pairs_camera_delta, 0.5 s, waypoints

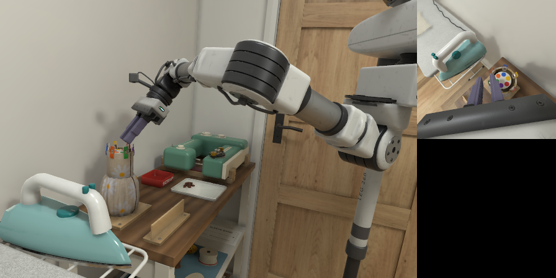R -213 -4 737, -58 79 -21, -58 -21 79, 16. Camera 401, 7 -97 -21

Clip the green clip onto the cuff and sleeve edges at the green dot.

position x=+62 y=-38 z=-16 rotation rx=-2.0 ry=+22.9 rz=+5.0 grip=+45
